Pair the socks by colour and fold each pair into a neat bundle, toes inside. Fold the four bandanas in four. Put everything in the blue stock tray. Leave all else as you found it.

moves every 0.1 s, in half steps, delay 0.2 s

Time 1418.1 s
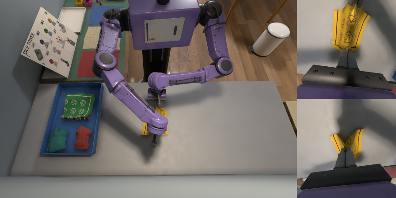C565 R510713305501598518400500503006e453636353 L511713338499598482400500504006e593666368

R507416510498506501500e491456508 L512416511493506500500
R506422508498506501500e491458511 L512422511493506500500
R504434509497506499500e488468508 L511436509
R503448508 L507450507497504499500
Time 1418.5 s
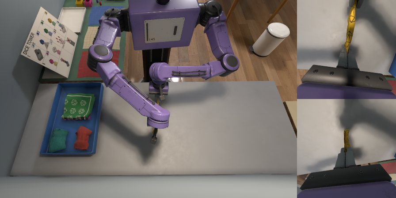C565 R511699307501599517400500507006e451628354 L513699339498598479400500507006e596659367

R503468505 L503470505
L501484502
hold
hold
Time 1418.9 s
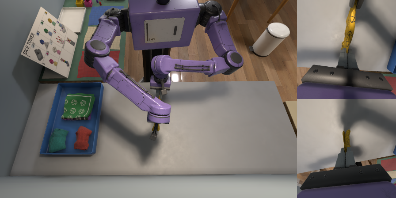C565 R512692308502599516400500508006e450625355 L514692340498597478400500508006e597655366

hold
hold
R498500501
hold
hold
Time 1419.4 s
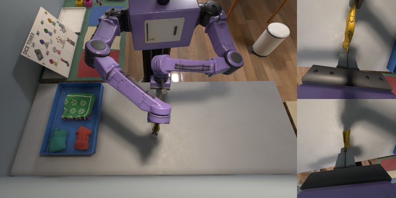C565 R512692308502599516400500508006e450625355 L514692340498597478400500508006e597655366

hold
hold
hold
hold
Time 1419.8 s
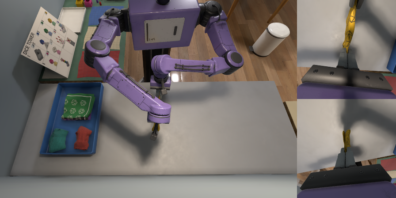C565 R512692308502599516400500508006e450625355 L514692340498597478400500508006e597655366

hold
hold
hold
hold
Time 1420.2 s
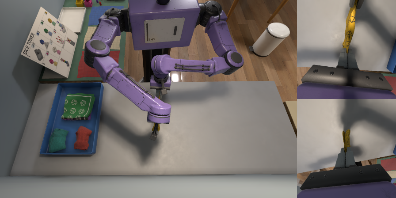C565 R512692308502599516400500508006e450625355 L514692340498597478400500508006e597655366

hold
hold
hold
hold
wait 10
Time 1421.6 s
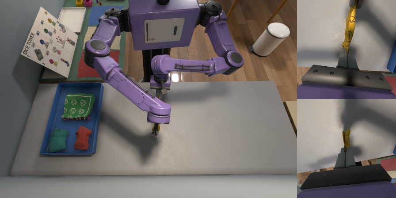C565 R512692308502599516400500508006e450625355 L514692340498597478400500508006e597655366

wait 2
B501500497
B503500490
B506500478
B509500466
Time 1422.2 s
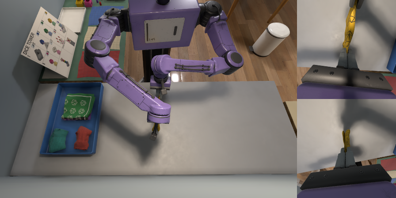C565 R511692308502599516400500509006e449625356 L514692340498597478400500509006e596655365

L496500498500502500500 B512499454
R494500499500502500500 B514499444
B517499435
R496500501 B519499429
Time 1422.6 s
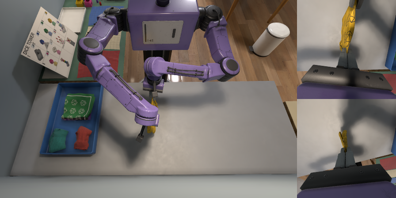C565 R494692305503599515402500521006e439625360 L501692337495597478402500522006e586655352

L498500501 B521498422
B522498417
B523498415
L497500502 B522498416
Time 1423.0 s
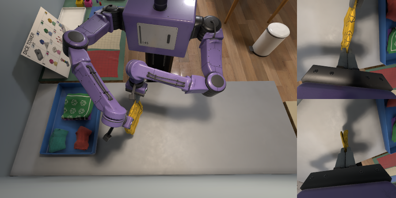C565 R464692305506599514409500542006e422625371 L477692335490597480409500542006e564655332

B522498416
B522498419
B521498424
B519499431
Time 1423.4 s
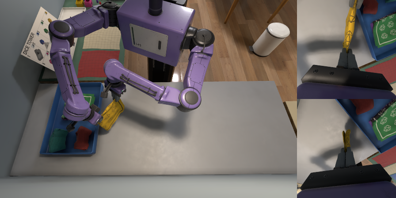C565 R432692313510599512421500562006e406625386 L452692338486597482422500562006e535655315

B516499438
L503498501 B514499447
B511499456
R503498501 B509499469
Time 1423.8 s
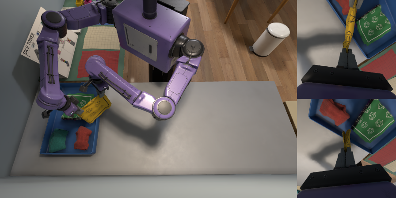C565 R409692323512599510434500575006e397625400 L433692345483597485434500575006e511655307

B505499480
R503498498 L503500498
R505498497
hold
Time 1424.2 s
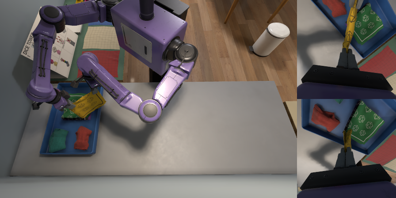C565 R401692328513599510439500579006e394625406 L426692348482597486439500579006e502655306

hold
hold
hold
hold
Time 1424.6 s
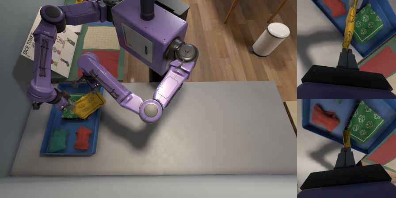C565 R402692328512599510439500579006e394625405 L427692348482597486439500579006e502655306

hold
hold
hold
hold
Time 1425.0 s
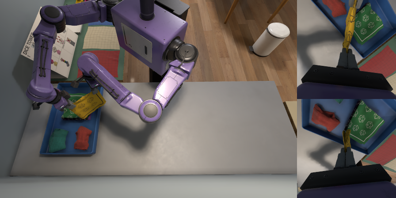C565 R402692328512599510439500579006e394625405 L427692348482597486439500579006e502655306

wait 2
R492496510500504500500 L495496506498504501500
R482494520500508500500 L487494514499508503500
R468490534498512501500 L477490523498512504500
R459486546498516501500 L470486531497516507500
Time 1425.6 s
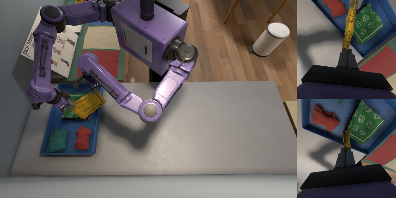C565 R401692328512599510439500579006e394624406 L427692348482597486439500580006e501654306

R451484556499518503500 L465484537496518508500
R448484563499520503500 L462484541496520508500
R448486565499522503500 L462486543496522508500
R449488567501522502500e472492573 L463488545497522509500
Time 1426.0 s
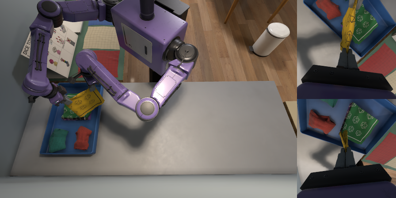C565 R394690335512599507446500584006e389621415 L422690353478596486447500585006e497653309

R450490569501522502500 L464490547495522511500
R454492571501522502500 L465492548495522511500
R457494571499520503500 L467494550495522511500
R460496572498520501500 L469496550495520511500
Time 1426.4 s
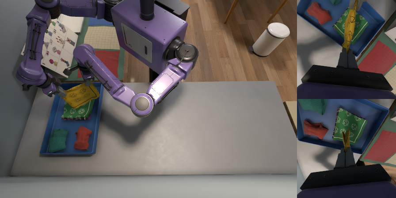C565 R386688346512599506457500590006e385620427 L416688360471595487457499590006e492652313

R461496573498520501500 L470498552494520512500
R461500578501522502500 L470498555495520513500
R462502582501522502500 L469500560495520513500
R463504587501520502500e493514588 L468502563496520515500
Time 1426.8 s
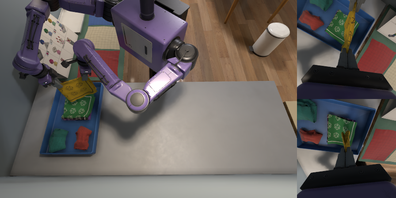C565 R380687358511599503468501595006e383619440 L411688369464593488468500595006e488652318

R464504588499520503500e495520591 L471504567496520515500
R465506590499520503500e499524590 L472506568496522515500
R468508588499520503500e504524587 L475510566497520514500
R472510585501518502500e507528580 L477512562500520514500
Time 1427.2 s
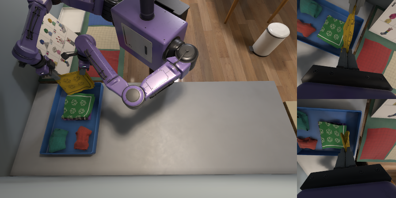C565 R374688372511599501479501598006e382622455 L405688379456589490479501598006e484654323

R478512576501518502500 L481512557500518514500
R483518570502516503500 L487516551501518512500
R489528561504516502500 L494528543502518510500
R493544553507516503500 L498542536505518507500
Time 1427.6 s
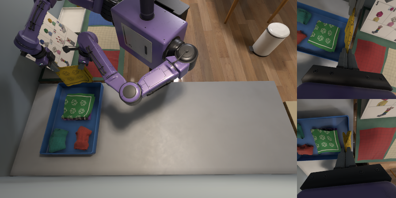C565 R369690386510600500490501599006e383627468 L401690389448585494490500599006e481657328

R496558539510512500500 L501560526509516506500
R497568524513510501500 L500568514512512504500e525568497
R498566497514506500500 L502568492514508500500
R498558470514502500500 L502558467514506495500
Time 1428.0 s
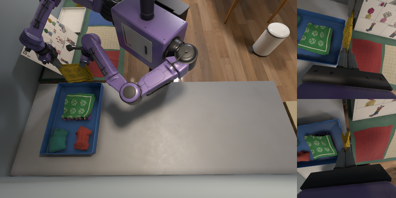C565 R368697394509600503498497600005e384630472 L401697395445583501499498600006e483664328

R499546442513500501500 L501548438513504491500
R498540423511500502500 L500542420512504489500
R498536413511500502500e487492383 L499538411512504489500
R497534412511500502500e492504384 L500536412512504489500
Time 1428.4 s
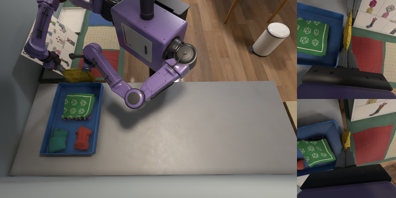C565 R368706389510599511499489599005e381627459 L400706390447584509502490600006e489672324

R500534415508500502500e499510389 L499536418512504489500
R500532420508500502500 L499534421512504489500
R500532422507498503500 L500532422512504489500
R500530422507498503500 L500530422512504489500
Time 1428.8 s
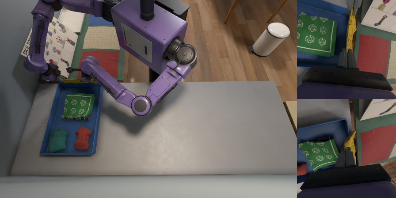C565 R367712376509598518499482598005e380628440 L400712376453586516504483599006e495675319

R500530422505498504500 L500532422512504489500
R499528421504500502500 L500530422512504489500
R497528422502500503500 L497528422511504488500
R499526421 L499526421511504488500
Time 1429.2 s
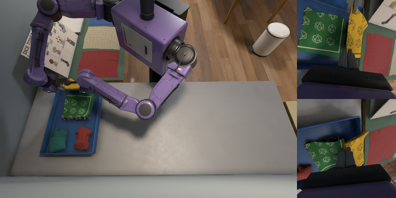C565 R367717363508597522498478598005e383632424 L400717363458588523505476597006e499676316

R499524421499500503500 L497522419510504486500
R499524421498500504500 L499522421510504486500
R498526423 L498526423510504486500
R498532426498500504500 L499532428508504487500
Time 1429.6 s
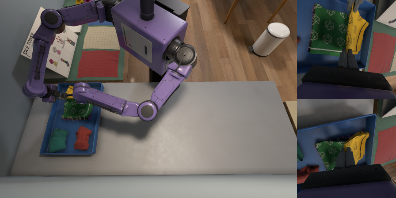C565 R367722350507597523499477597005e389638410 L399722350466589530505470595006e500675315

R498538433496500505500 L499540435508504490500
R501544441 L502544443507502493500
R501544456493500505500 L501542456
R502538467 L502536467502500496500
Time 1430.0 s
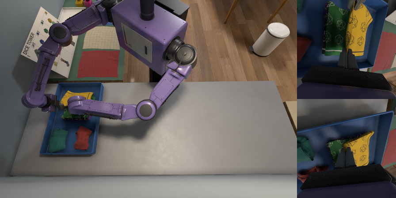C565 R366727338505597522499478598005e398648398 L399727339473590535505465594006e498674316

R499524481495500503500 L501524480
hold
L501504497500500500500
hold
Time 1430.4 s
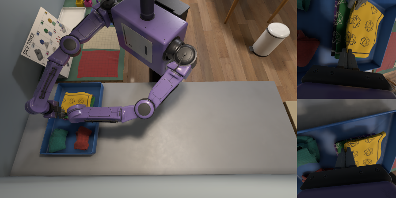C565 R367733333504598520500480598005e404655393 L399733333475590537505463593006e496674318

hold
hold
hold
hold
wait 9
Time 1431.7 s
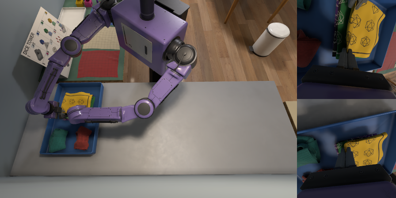C565 R366733333503598519500481598005e404655393 L399733333475590537505463593006e496674318

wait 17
R501500497497500499510 L501498497500500500510
R500498493496500501508 L499498496497500499508
R499498491494500499500 L500498493494500499500
R500498490494500499507 L500498493493500500505
R500498493494500499500 L500498490493500500500
